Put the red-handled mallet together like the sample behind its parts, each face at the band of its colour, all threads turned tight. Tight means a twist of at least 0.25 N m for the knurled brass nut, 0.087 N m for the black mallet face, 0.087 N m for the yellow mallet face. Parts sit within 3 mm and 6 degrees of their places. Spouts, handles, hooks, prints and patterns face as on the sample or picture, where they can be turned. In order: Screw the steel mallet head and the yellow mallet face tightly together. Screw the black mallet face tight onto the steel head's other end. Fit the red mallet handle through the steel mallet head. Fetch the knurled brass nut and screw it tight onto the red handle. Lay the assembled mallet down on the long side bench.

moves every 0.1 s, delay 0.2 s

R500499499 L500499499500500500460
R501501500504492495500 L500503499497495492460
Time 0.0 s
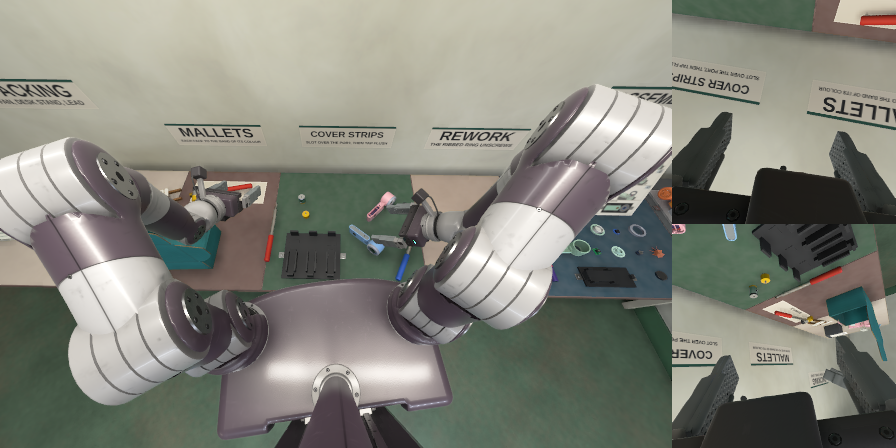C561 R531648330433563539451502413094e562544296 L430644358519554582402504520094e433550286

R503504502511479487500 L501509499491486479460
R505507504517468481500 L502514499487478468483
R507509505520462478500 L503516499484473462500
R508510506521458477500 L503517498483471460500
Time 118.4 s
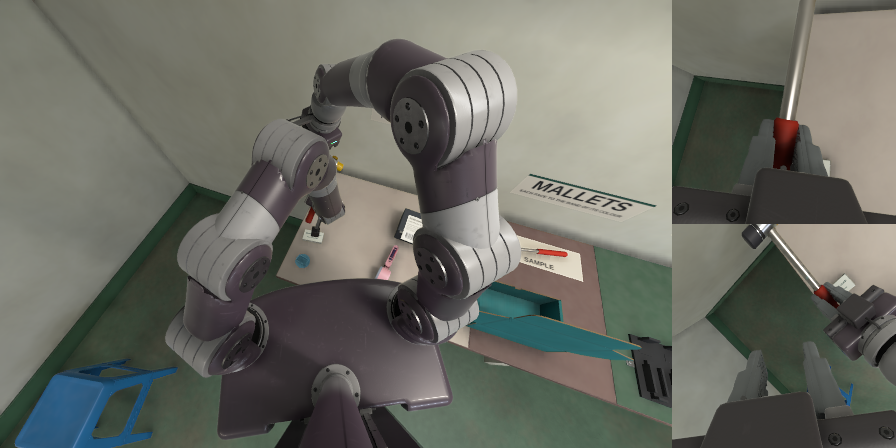C561 R483623374474594524558535426036e525541303 L487679369477578558590540482020e486569313

R501500518505499497500 L539537502495487484500
R502499518505499498500 L539537504496489485500
R502500518505499498500 L539538507498490485500
R502501519504499497500 L538538510500491485500
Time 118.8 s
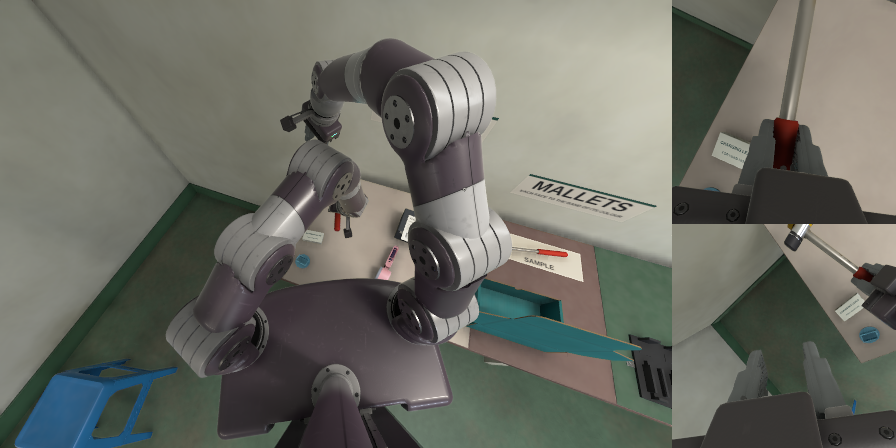C562 R484623383478593530561538430036e524543307 L506698370485589543599516503020e494584317

R502500519504499497500 L531541510500493488500
R501500518505499497500 L520545507501496492500
R501500517505499497500 L510540504502499495500
R500499515504499498500 L503526501
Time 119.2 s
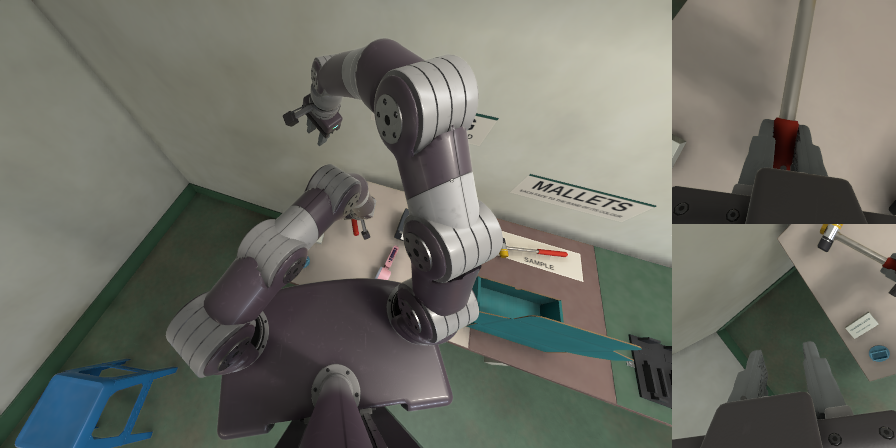C562 R485624391481592535564539433036e522546311 L517715372493591541599502512020e498603320

R500500510503499499500 L500512500
R500499504
hold
hold
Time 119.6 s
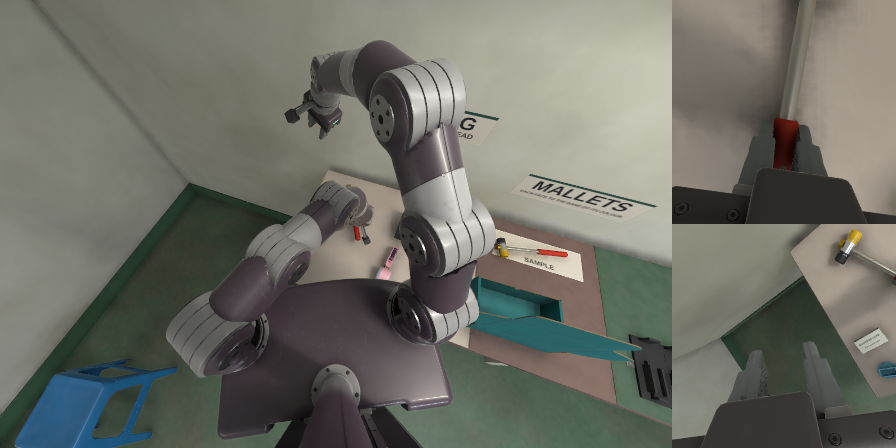C562 R486624396482591538565540436036e522548314 L518723373495591541599500511020e498611320

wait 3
R497499498 L498498501
L498498501502500500500
hold
hold
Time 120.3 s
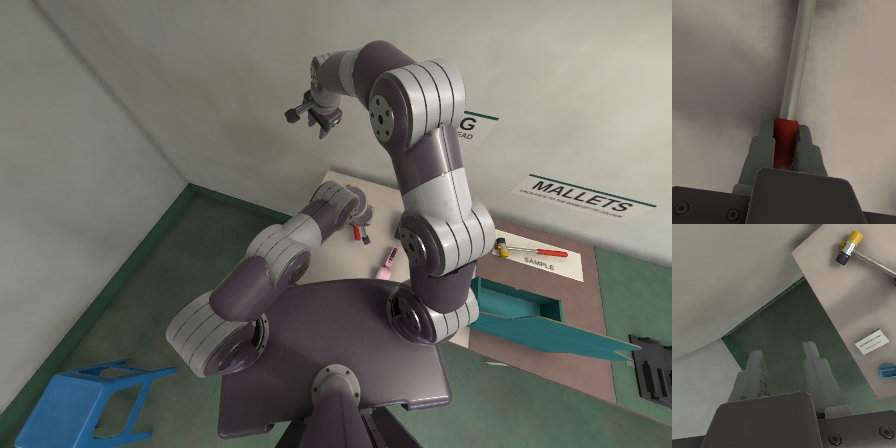C562 R485624396482591538565540436036e522548314 L517723373495591541599500511020e498611320

hold
L500500500
L500503500
L500504499
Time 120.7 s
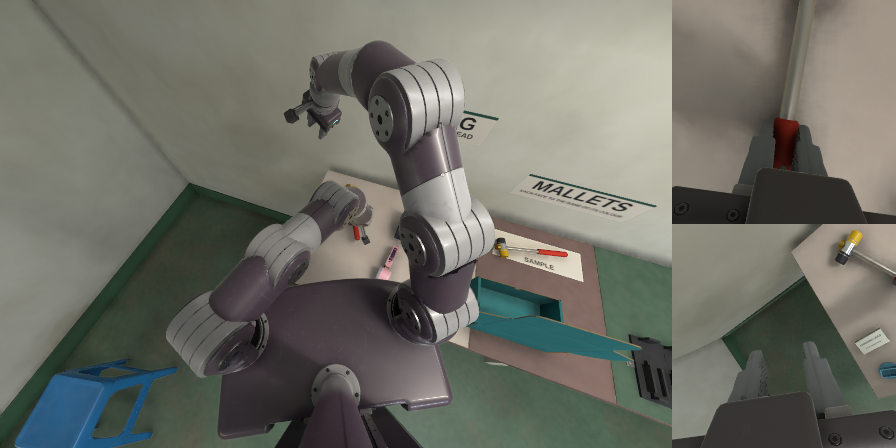C562 R485624396482591538565540436036e522548314 L518723373495591542599500511020e498611320

L500504499
L500504500
L500504500
L500504500
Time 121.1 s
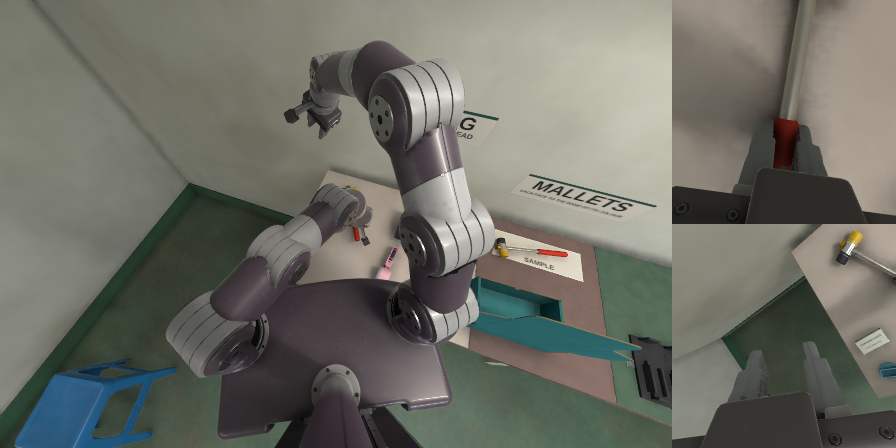C562 R485624396482591538565540436036e522548314 L518726373495591542599500511020e498614320

L499498499501500500500
L499498498
hold
hold
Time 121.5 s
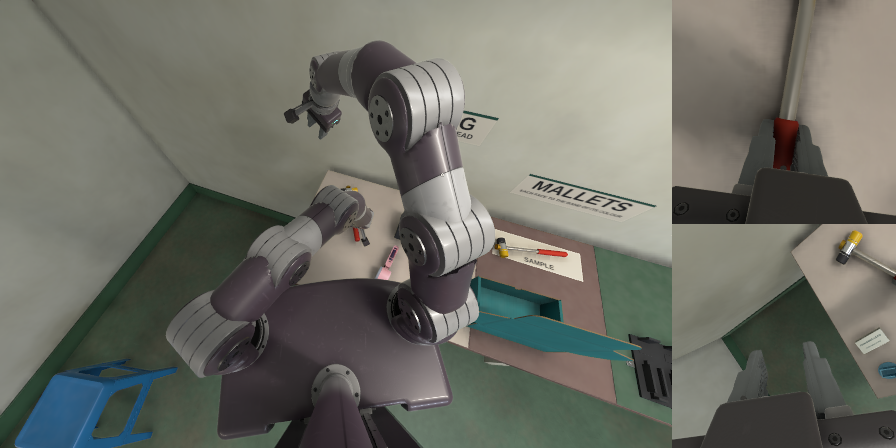C562 R485624396482591538565540436036e522548314 L518726373496590543599499512020e498615320

hold
hold
L499498500500500500522
L499499500499500500500
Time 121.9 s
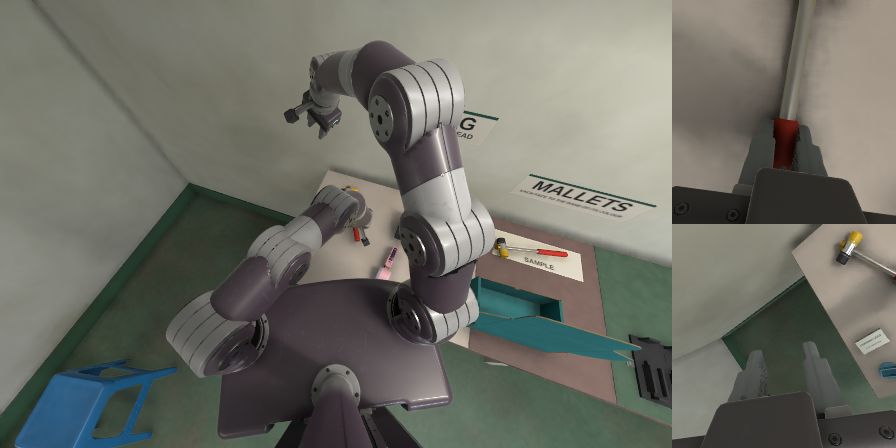C562 R485624396482591538565540436036e522548314 L518726373496590543599499512020e498615320

hold
hold
hold
hold
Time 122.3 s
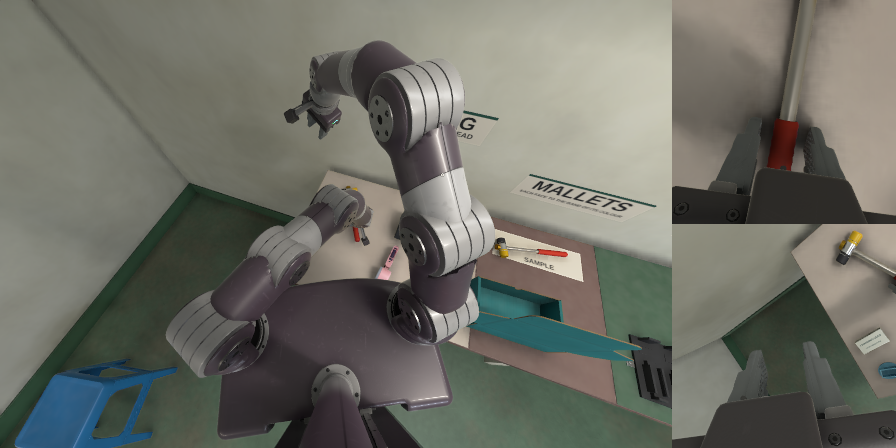C562 R485624396482591538565540436036e522548314 L518726373495591542599500512042e498615320

hold
hold
L499499498
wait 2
L499497498
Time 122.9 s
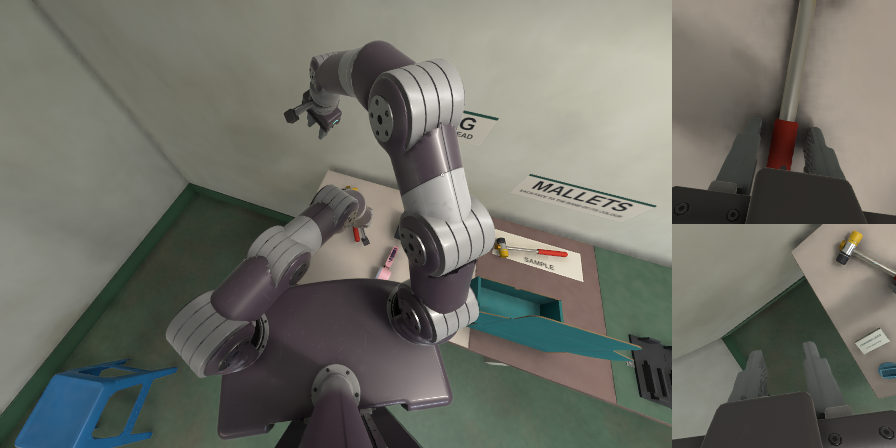C562 R485624396482591538565540436036e522548314 L518726373495591542599500512042e498615320

L500485495
L500471492
L500459490500500501500
L501452488
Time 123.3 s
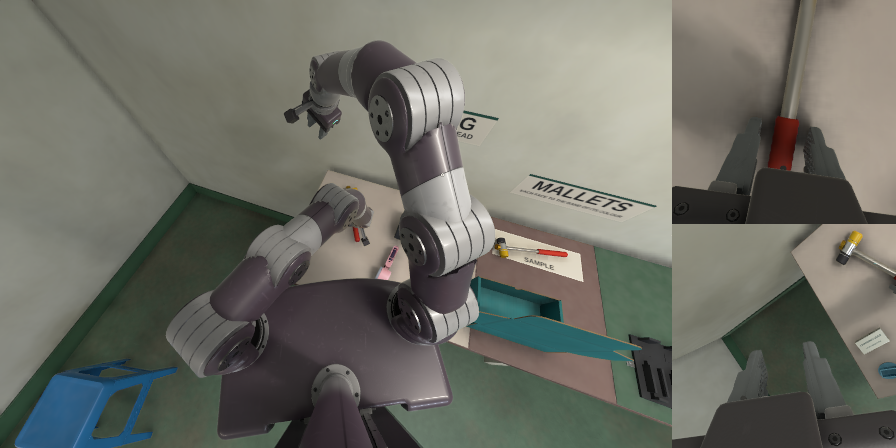C562 R485624396482591538565540436036e522548314 L518720372496591542599499511042e498608319

L501453488
L500460489
L499476493
L498491497
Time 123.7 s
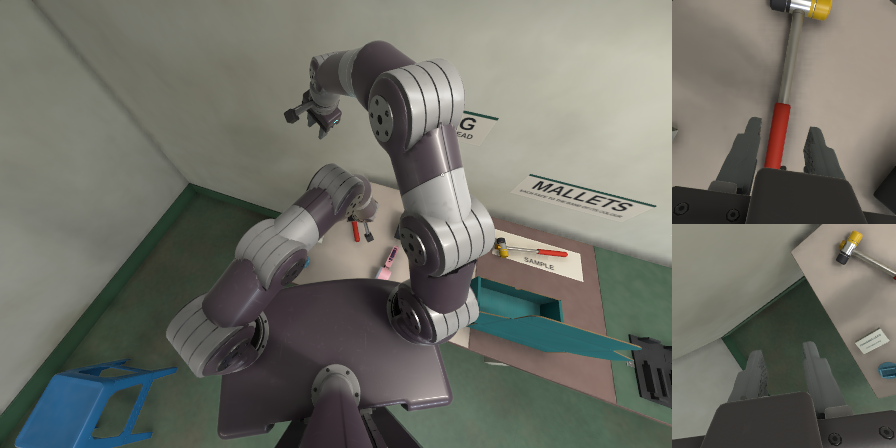C562 R485624396482591538565540436036e522548314 L519701368495591542599500511042e498589316

hold
hold
hold
hold
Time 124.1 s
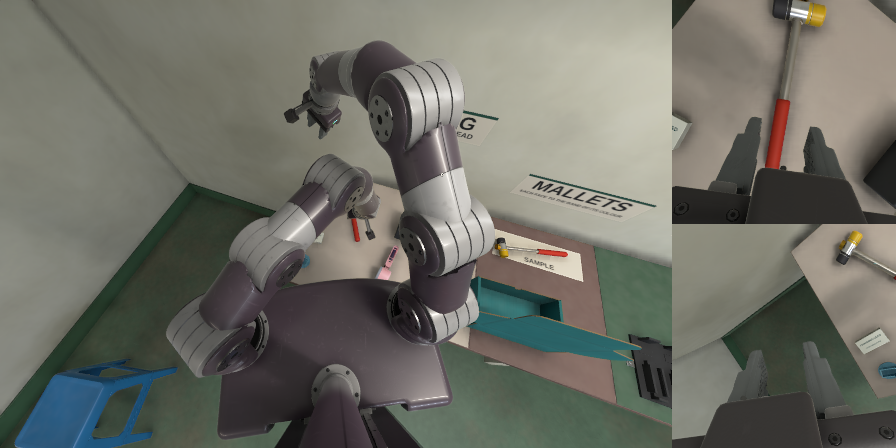C562 R485624396482591538565540436036e522548314 L518699367495591542599500512042e498587316

hold
hold
hold
hold
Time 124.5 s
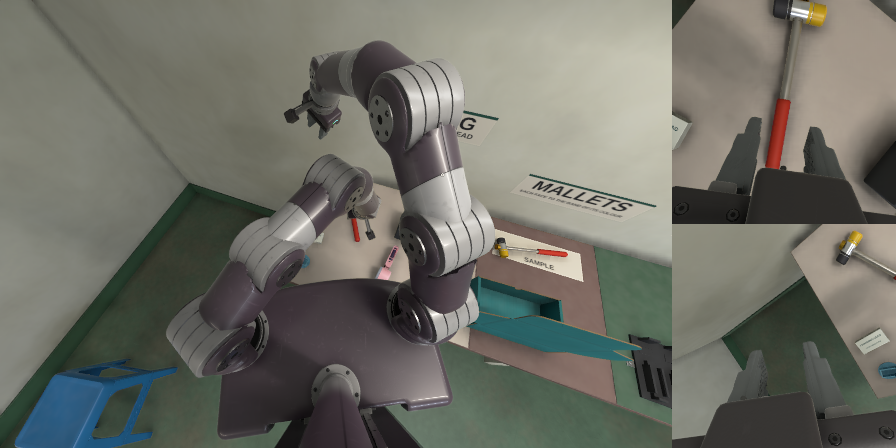C562 R485624396482591538565540436036e522548314 L518699367495591542599500512042e498587316

hold
hold
hold
hold
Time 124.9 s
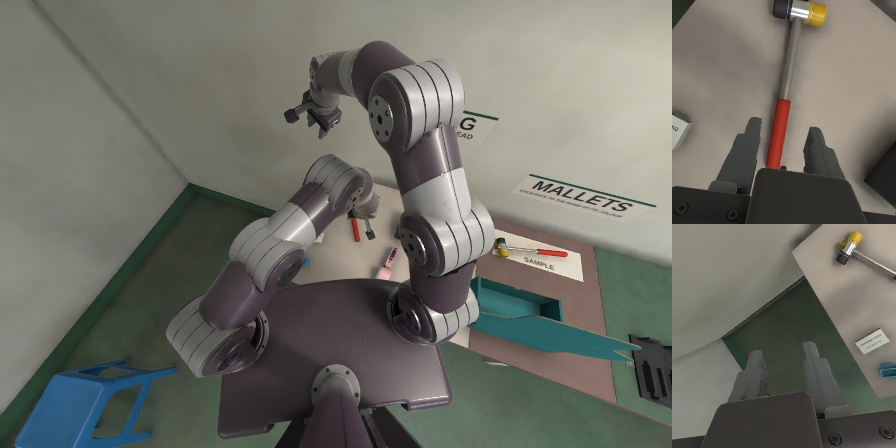C562 R485624396482591538565540436036e522548314 L518699367495591542599500512042e498587316

done
